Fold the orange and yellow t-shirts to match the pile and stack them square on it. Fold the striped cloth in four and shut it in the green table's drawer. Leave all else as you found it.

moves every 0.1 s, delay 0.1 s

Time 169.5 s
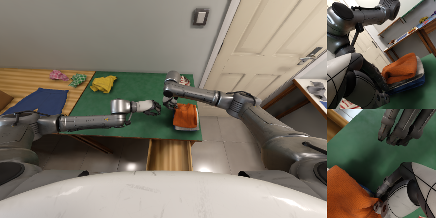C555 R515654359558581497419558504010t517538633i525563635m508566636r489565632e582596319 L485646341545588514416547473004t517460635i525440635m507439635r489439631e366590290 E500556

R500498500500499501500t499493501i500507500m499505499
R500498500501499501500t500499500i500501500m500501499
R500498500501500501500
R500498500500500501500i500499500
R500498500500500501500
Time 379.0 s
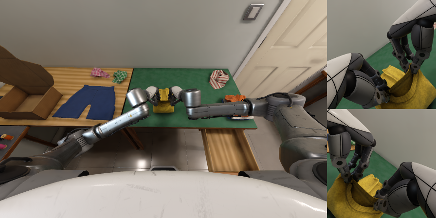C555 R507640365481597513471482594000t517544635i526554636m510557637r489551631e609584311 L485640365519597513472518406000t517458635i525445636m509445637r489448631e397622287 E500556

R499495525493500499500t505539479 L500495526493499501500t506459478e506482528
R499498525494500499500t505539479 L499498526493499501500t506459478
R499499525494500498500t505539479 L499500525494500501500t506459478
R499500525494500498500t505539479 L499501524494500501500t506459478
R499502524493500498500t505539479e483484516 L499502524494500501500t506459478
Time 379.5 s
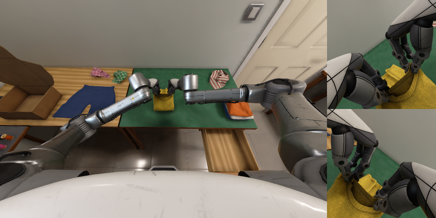C555 R506639378483599501471494595000t517544635i526554636m510557637r489551631e604575319 L484638378517599501472505404000t517458635i525445636m509445637r489448631e401614300 E500556

R499504523494500499500t505539479e482486515 L499503524494499502500t506459478
R499505523494500499500t505539479 L499506523494499502500t506459478
R499508522494501499500t505539479 L499508522494499501500t506459478
R499509521495501499500t505539479 L499509521494500501500t506459478
R500510520495500498500t505539479 L499509520495500501500t506459478
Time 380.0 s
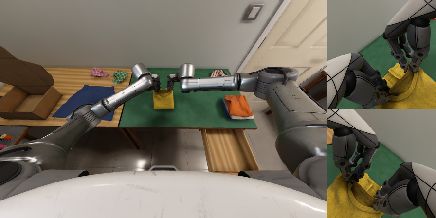C555 R506642390485598489471506595000t517544635i526554636m510557637r489551631e595568326 L484642389514598489473493404000t517458635i525445636m509445637r489448631e407607310 E500556

R500510519495500498500t505539479 L499510519496500501500t506459478
R499510518495500499500t505539479 L500511518496499501500t506459478
R499511518496501499500t505539479 L500511518496499501500t506459478
R499511517496500499500t505539479 L499511517496500501500t506459478
R499511516496500499500t505539479 L499511516496500501500t506459478
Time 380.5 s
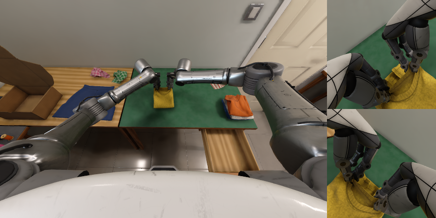C556 R505648401487597479471517594000t517544635i526554636m510557637r489551631e582568331 L484648400513597479473483405000t517458635i525445636m509445637r489448631e416601317 E500556

R500510516496500499500t505539479 L499511515496499501500t506459478
R500510515497501498500t505539479 L500510515496499501500t506459478
R500510514497501498500t505539479 L500510514497500501500t506459478
R499510513497500499500t505539479 L500510513497500501500t506459478
R499510512497500499500t505539479 L499509512497499501500t506459478
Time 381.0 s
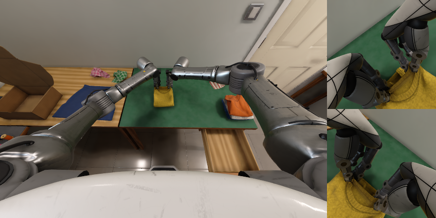C556 R505654408489595472472524593000t517544635i526554636m510557637r489551631e572570333 L484654407511595472474475407000t517458635i525445636m509445637r489448631e425597322 E500556

R499509511497500499500t505539479 L499509512497499501500t506459478
R500508511497501499500t505539479 L500509511498500501500t506459478
R500508510498501499500t505539479 L500508510498500500500t506459478
R500506505499500499500t505539479 L500505506t506459478
R500502500t505539479 Lt506459478
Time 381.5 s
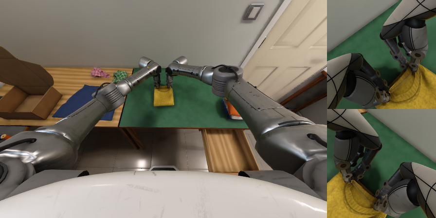C556 R505659415489593466473530591000t517544635i526554636m510557637r489551631e556574333 L484659414511593466474470408000t517458635i525445636m509445637r489448631e438590327 E500556

R500499498500500499500t505539479 L499499498t506459478
Rt505539479 L499498497500500501500t506459478
Rt505539479 Lt506459478
R501498496t505539479 Lt506459478
Rt505539479 Lt506459478
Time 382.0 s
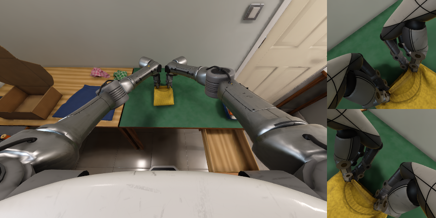C556 R505660416490593465473531591000t517544635i526554636m510557637r489551631e551575333 L483660415510593465475469408000t517458635i525445636m509445637r489448631e441588328 E500556

Rt505539479 L500498497t506459478
Rt505539479 Lt506459478
Rt505539479 Lt506459478
Rt505539479 Lt506459478
Rt505539479 L499497495t506459478
Rt505539479 Lt506459478
Rt505539479 L499498495t506459478
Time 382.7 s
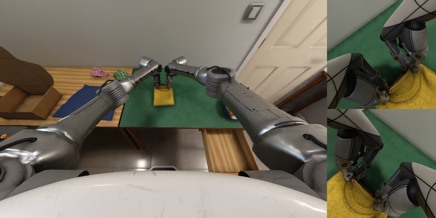C556 R505660416490593465473531591000t517544635i526554636m510557637r489551631e551575333 L483660415510593465475469408000t517458635i525445636m509445637r489448631e441588327 E500556

Rt505539479 Lt506459478
Rt505539479 Lt506459478
Rt505539479 L500498497t506459478
R501499497t505539479 L501499497t506459478
R502500497501500500500t505539479 L501500497501500500500t506459478
R502501496502500500500t505539479 L501502498502500499500t506459478
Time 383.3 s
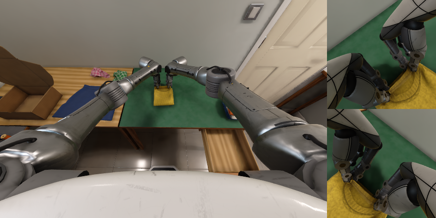C556 R505660416490593465473531591000t517544635i526554636m510557637r489551631e551575333 L483660415510593465475469408000t517458635i525445636m509445637r489448631e440589327 E500556

R503502496502500501500t505539479 L502503498502500499500t506459478
R504503497502500501500t505539479 L503503498502500500500t506459478
R503503497t505539479 L502503498502500500500t506459478
R502501497501500500500t505539479 L501502498t506459478
R501499497501500500500t505539479 L500500497t506459478
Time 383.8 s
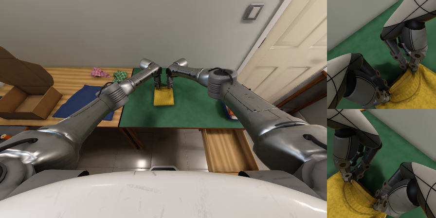C556 R506663416489594468472528592000t517544635i526554636m510557637r489551631e554577332 L484663415511594468474472407000t517458635i525445636m509445637r489448631e440590326 E500556

Rt505539479 Lt506459478
Rt505539479 Lt506459478
Rt505539479 Lt506459478
Rt505539479 Lt506459478
R500498496t505539479 Lt506459478
R501497495t505539479 Lt506459478
R501497494t505539479 Lt506459478
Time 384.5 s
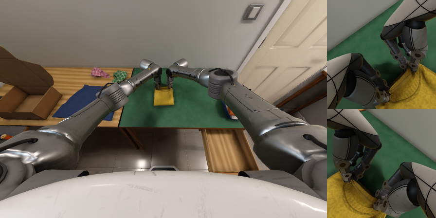C556 R506663416489594469472527592000t517544635i526554636m510557637r489551631e555577332 L485663415511594469474472407000t517458635i525445636m509445637r489448631e440591326 E500556

Rt505539479 Lt506459478
Rt505539479 Lt506459478
Rt505539479 Lt506459478
Rt505539479 Lt506459478
Rt505539479 Lt506459478
Rt505539479 Lt506459478
Rt505538480i493478489m496487493r500501500 Lt505460480i495520490m496515492
Rt503525488i496488494m497494495r500507501 Lt503474488i497510495m497506495r500493501
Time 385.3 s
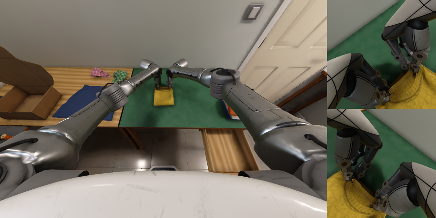C556 R507663415489594469472527592000t517544635i526554636m510557637r489551631e557576332 L485663415511594469474472407000t517458635i525445636m509445637r489448631e440591326 E500556

Rt499500497i500509500m498508498r500515501 Lt499499497i499493499m499489499r500485501
Rt497483500i499518500m499516500r500517500 Lt497516500i500483500m499483499r500480501
Rt497479501i499519501m499515500 Lt497519500i500483499m499486499r500487500
Rt497483501i499514499m499510500r500510500 Li500487500m499489499r500491499
Rt499494500i500504499 Lt499505500i500495500m500495500
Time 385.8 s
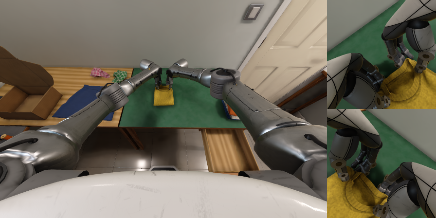C556 R507663415489594469472528592023t515532634i525571636m507572636r489569631e556576332 L485663415511594469474472407023t515469634i525429635m506430636r489429632e440591326 E500556

Rm500501500r500504500 Li500499500
Rt500501500i500499500 Li500501500
hold
Rm500499500
hold
R500498498 L500498498501500500500
R500498503502500501500 L499498502503500499500
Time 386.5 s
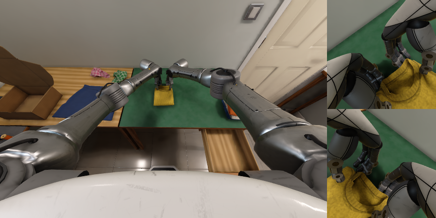C556 R507663415489594469472528592032t515526634i525575635m506575635r489575631e556576332 L485663415511594469474473407033t515474634i525425635m506425636r489425631e440591326 E500556

R500498507505500501500 L499498506505500499500
R501498511507500501500 L498498509507500498500
R501497512508499502500 L499496511508500498500
R501493512510498502500e496500500 L497494511510501499500
R502490509511496501500 L497490510511503499500
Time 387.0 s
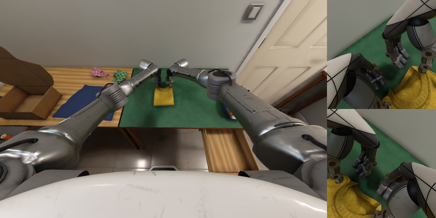C556 R506662422487597478471518594032t515527634i525575635m506575635r489575631e553578332 L484662421514597479474483405033t515474634i525425635m506425636r489425631e440591326 E500556

R505484503509493500500 L494485504509507500500
R507480497508490500500 L492480498507510500500
R511476494507488500500 L488477495507512501500
R513476493506487500500 L485477494507513501500
R515479492506486500500 L484480493506514500500e472495500
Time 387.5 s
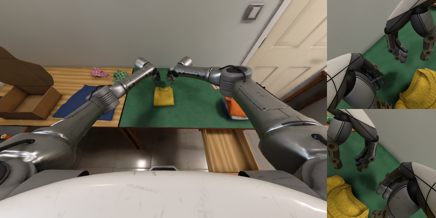C556 R510654424490599491456504590032t515527634i525575635m506575635r489575631e566573333 L480654423510599492459497409033t515474634i525425635m506425636r489425631e429593324 E500556

R515484492506485500500 L484485492505515500500
R516489490505484501500 L483490490505516499500
R516492488504484501500 L483492489505516499500
R516494486504484501500 L482494487504516499500
R516494484504484501500e517501494 L482494485504516499500
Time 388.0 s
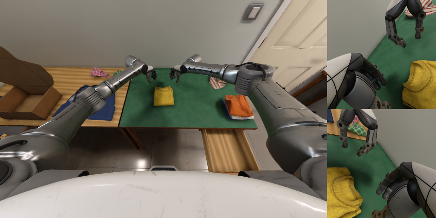C556 R519648420491600499432495573032t515527634i525575635m506575635r489575631e583570330 L471648419509600500434506425033t515474634i525425635m506425636r489425631e411592321 E500556

R517494482504484502500e519501493 L482495482503515498500
R516495481504485502500 L483496482503515498500
R516497480503486501500 L483497481503514499500
R515497481503486501500 L484497482503513499500
R515498482502487501500 L484498482503512499500
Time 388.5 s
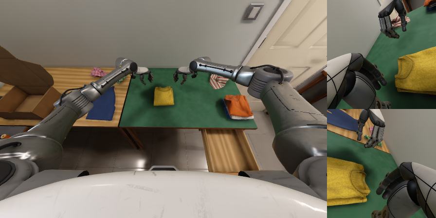C556 R526646413489599503417489554032t515527634i525575635m506575635r489575631e592570326 L463646412511599504419511442033t515474634i525425635m506425636r489425631e401593318 E500556

R513498483502488501500 L485499482502511499500
R511499483502490501500 L487499484502510499500
R510499486502492501500 L489499486501508499500
R506500491 L494499491501505500500
R502499496500498500500
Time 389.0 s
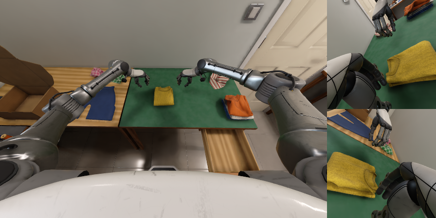C555 R532646406487599506408485538032t515527634i525575635m506575635r489575631e601573321 L457646404513599507410514458033t515474634i525425635m506425636r489425631e392593312 E500556

hold
L500500499
hold
hold
R500499499 L500499499
L500500500
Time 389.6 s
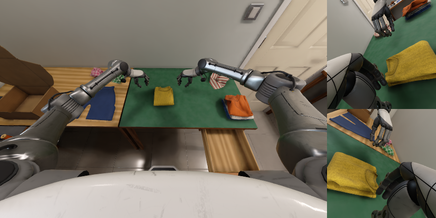C555 R532646405487599506408486537032t515527634i525575635m506575635r489575631e601573321 L457646404513599507410514458033t515474634i525425635m506425636r489425631e392593312 E500556

R499499499
R499499499
hold
hold
B504500500
B513501499
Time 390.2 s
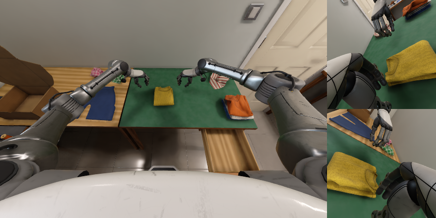C556 R532646406487599506408486537032t515527634i525575635m506575635r489575631e601573321 L457646404513599506410514458033t515474634i525425635m506425636r489425631e392593313 E500556

B523502498
R500502502499500500500 B528502497
B525501497
B515501498
hold
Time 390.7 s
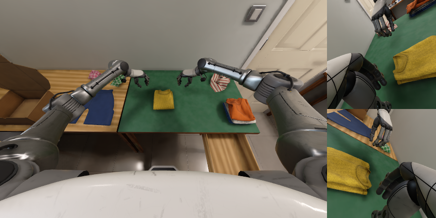C556 R532647405487599505408486537032t515527634i525575635m506575635r489575631e600573320 L457647404513599506410514458033t515474634i525425635m506425636r489425631e393593312 E500556

R500493492
hold
hold
hold
hold
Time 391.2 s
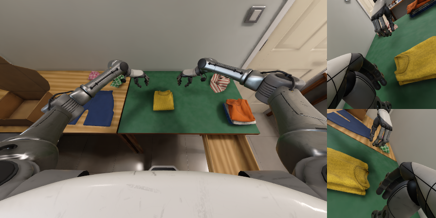C555 R532646406487599505408486537032t515527634i525575635m506575635r489575631e600573322 L457646405513599507410514458033t515474634i525425635m506425636r489425631e392593314 E500556

hold
hold
hold
hold
R498500499499503499500t500497500i500503500m500503500r500503500 L501500499499497501500t500502500i500498500m500498500r500497500
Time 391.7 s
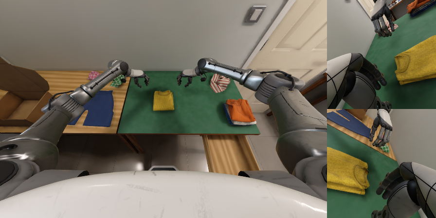C555 R532646406487599505408486537032t515527634i525575635m506575635r489575631e600573322 L457646405513599507410514458033t515474634i525425635m506425636r489425631e392593313 E500556

R496499497498507498500t499494500i500506500m500506500r500506500 L502499498498493502500t499505500i500494500m500495500r500494500
R494498496498509498500t499491500i500509500m500509500r500509500 L504498496497491502500t499508500i500491501m500492500r500491500
R494498496498510498500t499493500i500507500m500507500r500507500 L505498495497490502500t499508500i500492501m500492500r500492500
R492500496497512497500 L507499496497488502500i500496500
R491500497496513496500m500502500 L508501497497487503500
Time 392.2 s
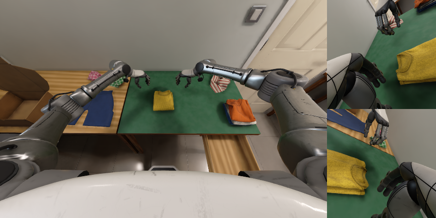C555 R530646405490599503413490548049t513518634i525583635m506583635r489584631e601570322 L458646404509599504415510448049t513481634i525416636m506417636r489416631e392594312 E500556

R488500498496514496500 L509501498496487504500
R487501498497515496500 L509500498496486504500
R486501498497515496500 L511499498496485504500
R486501498496515496500e486503506 L513501497496485503500
R485501500496516497500e483505507 L514501499496485503500
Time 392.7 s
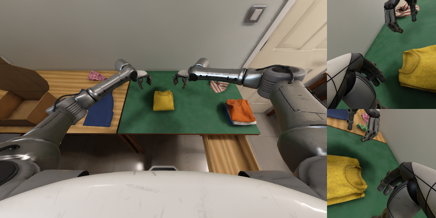C556 R525647404497600498427500568052t513517634i525585635m506585635r489585631e598567324 L462647403503600498430501428053t513484634i525415636m506414636r489414631e395596312 E500556

R484502501496516498500e481507507 L514502499495484503500
R484504501496516498500 L515503501495485502500
R483505501495515498500 L516505502495485501500
R482506502495514499500 L516507503495486501500
R482506503496513499500 L517507504496486502500
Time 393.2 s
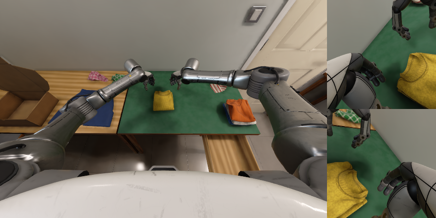C555 R517649405500599489449509585052t513517634i525585635m506585635r489585631e590571327 L469649403501599489452491413053t513484634i525415636m506414636r489414631e405600315 E500556

R482507502497512499500 L517506504497488502500
R483507502497512499500 L517506504497489501500
R486506501497510499500 L514506503497490501500
R488505501498508499500 L512505502498492501500
R492502500499505499500 L507502501499495501500
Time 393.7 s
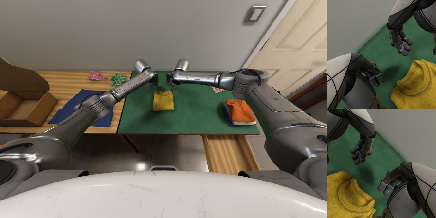C556 R508653406498598482468516593052t513517634i525585635m506585635r489585631e578575330 L478653405503598482472484405053t513484634i525415636m506414636r489414631e417601318 E500556

hold
hold
hold
hold
R500499499
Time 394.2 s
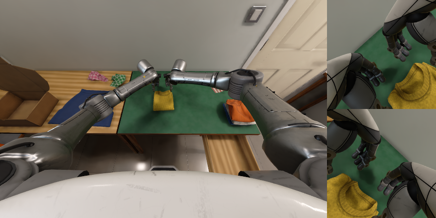C556 R506654407498598481473517595052t513517634i525585635m506585635r489585631e576576330 L479654406502598481477482404053t513484634i525415636m506414636r489414631e420601318 E500556

R501500500 L500499500
hold
R500499499 L500499500
hold
hold
R498502499500501502500 L501502498500499498500
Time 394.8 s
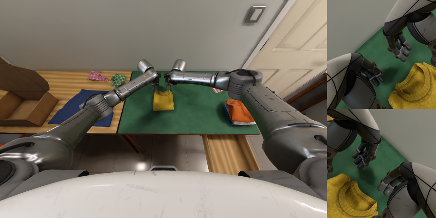C556 R506654407498598481473517595052t513517634i525585635m506585635r489585631e575576330 L479654406502598481477482404053t513484634i525415636m506414636r489414631e420601319 E500556

R496506499499502504500 L502506498499498496500
R495510498498503505500 L502510498499497494500
R495511498498503506500 L502512498499497494500
R497513498 L502514498499498496500
R499514498500501502500 L501514497500499498500
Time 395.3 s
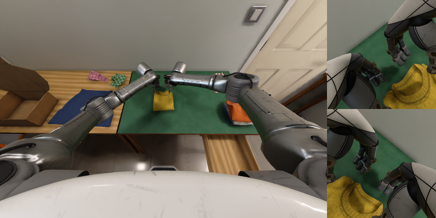C556 R504658407490597479475518595052t513517634i525585635m506585635r489585631e574579329 L481659406511597480479483404053t513484634i525415636m506414636r489414631e421603317 E500556

R500515497 L500514497
R500514497 L499514497
R500512498e491505500 L500511498
R500510498 L500510498
R500505498
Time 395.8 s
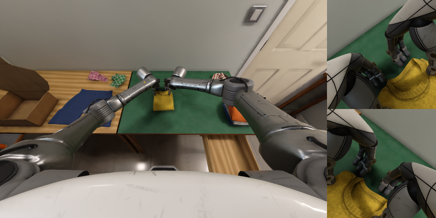C556 R504666406489597479475518595052t513517634i525585635m506585635r489585631e572583328 L481666405512597480479483404053t513484634i525415636m506414636r489414631e422606315 E500556

L500501499
hold
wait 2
R500500499 L500501498
R500501498 L500502498
R500502498 L500502498
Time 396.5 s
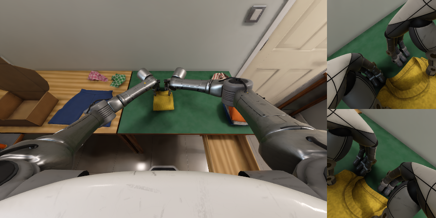C556 R504667406489597479475518595052t513517634i525585635m506585635r489585631e571584328 L481667405512597480479483404053t513484634i525415636m506414636r489414631e423606315 E500556

R500502498 L500502498
R500502498 L500503498
L500503498
L500503498
R500502497t500499500
hold
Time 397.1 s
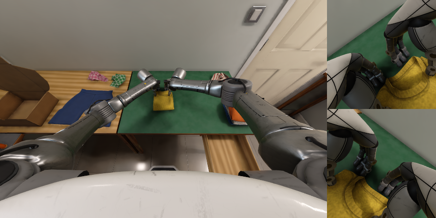C555 R504667407489597480475517595052t513517634i525585635m506585635r489585631e571584328 L481668406512597481479484403052t513484634i525415636m506415635r489414631e423607315 E500556

hold
R500502498
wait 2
Rm501501501
hold
Rm501502502 Lm500499502
R500502497500501500500m500502502 L500503497500499499500
R500503496502501501500 L500503497501499499500
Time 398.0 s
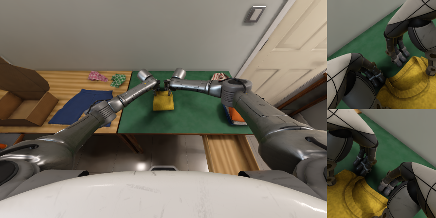C555 R504667407489597480475517595052t513516634i525585635m507584635r489585631e571584328 L481668406512598481479484403052t513484634i525415636m506415635r489414631e423607315 E500556

R500503496503500501500 L500504496502499499500
R500503496503500501500m500503501 L500504496503500499500m500498501
R500503497503501501500 L500504497503500499500
R500503497503501501500 L500504497503499499500
R500502497502500501500t500500499
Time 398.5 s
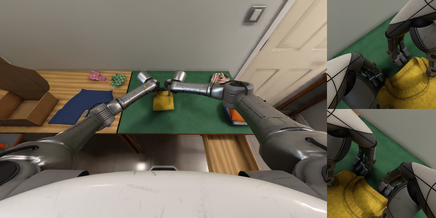C555 R504668407488598486476511597052t513516634i525585635m507584636r489585631e573587327 L481668406513598487480490402052t513484634i525415636m506415635r489414631e421609313 E500556

Lt500499499m501498501
hold
R500502499 L500502498
Rt500500501 Lm500498501
Lm500498501
R500502498m500503500
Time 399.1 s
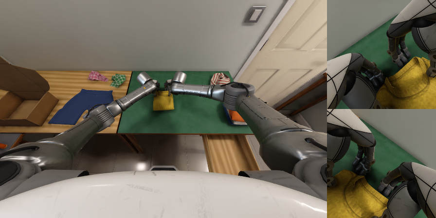C555 R504668406487598488476509597052t513517634i525585635m507585636r489585631e575588326 L481668406514598489481492402052t513484633i525415636m507415635r489414631e421610312 E500556

Lt500499501
hold
R500502498501501500500m500503501 L501503498500500500500
R500503498 L501503498501500500500m499498501
R500503498502500501500t500499500 L500503498502500499500
R500503498503500501500 L500503498502500499500
Lm500498500
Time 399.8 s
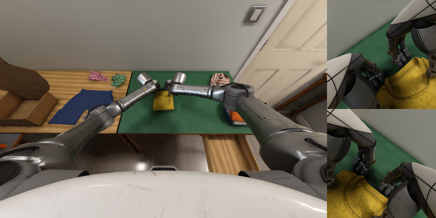C555 R503668406487599490477506597052t513517634i525585635m507586635r489585631e576589325 L481668406514599491481494402052t513483634i525415636m506415636r489414631e420611311 E500556

L500503498501500500500
hold
Rt500499501m500499500 L500503499
hold
hold
Rm500499500r500499500 Li500501500r500501500
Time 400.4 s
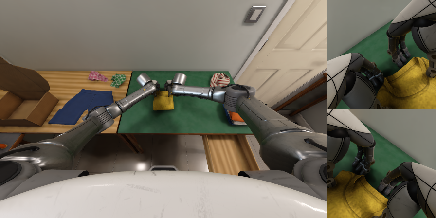C555 R503668406486599491477505597052t513517634i525585635m507586636r489585631e576589325 L481668405514599492481495402052t513483634i525415636m506414635r489414631e420612310 E500556

R500503497t501504500i500496500m500495500r500496500 L500503498t501496500i500504500m500504500r500504500
R501503496i500495500m500494499r500495500 L500502496t501495500i500505500m500505500r500505500
R501502495t501505499m500494499r500495500 L500502495i500505500r500505500
R500502495t501505500i500496500m500495500r500495500 L500502495t501495500i500505500m500505500r500505500
R500502495500500500500i500496500m500496500r500495500 L500502496500500500500t501496500i500505500m500505500r500505500
R500502495t500503500i500496500m500496500r500495500 L499502496t501496500i500506500m500505500r500505500
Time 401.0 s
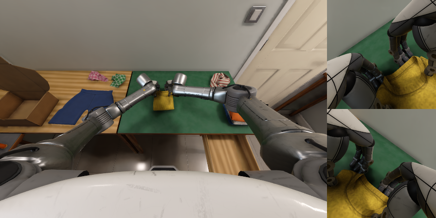C555 R504668405487599491477506597041t514522634i525579635m506579635r489579631e577590324 L481668404514599492481495402042t514479634i525422636m506420635r489421631e419612310 E500556

R500502495499500500500t501504500i500496500m500495500r500495500 L500502495499500500500t501496500i500506500m500505500r500505500
R500502495i500496500m500495500r500495500 L500502495t501496500i500506500m500505500r500505500
R500502495499500500500t500503500i500496500m500495500r500495500 L500502495499500500500t501496500i500506500m500505500r500505500
R501502495498500500500t500503500i500496500m500495500r500495500 L499502496498500500500t501497500i500506500m500505500r500505500
R501502495498500500500i500496500m500495500r500495500 L499502496498500500500t500497501i500506500m500505500r500505500
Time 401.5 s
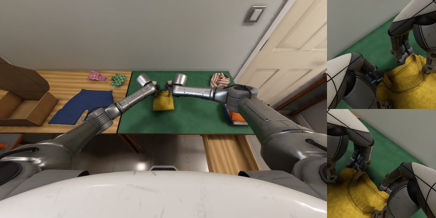C555 R504668403487599489477507597028t515528634i525573635m506571635r489570631e578589324 L481668402514599490481493402027t515473634i525431636m506428635r489429631e419613309 E500556

R501502496497500499500t500502501i500496500m500495500r500495500 L499502496497500500500t500497501i500506500m500505500r500505500
R500501496497499499500t500502501i500496500m500495500r500495500 L500502495497501500500t501496500i500506499m500505500r500505500
R500501495496499499500t500502501i500495500m500495500r500494500 L500502495496501501500t501495500i500507499m500505500r500505500
R501502495496499499500t501504500i500495500m500494500r500494500 L499502495495501501500t501495500i500506500m500505500r500505500
R501502496495500499500t501505500i500495500m500494499r500494500 L499502496495501501500i500505500m500505500r500505500
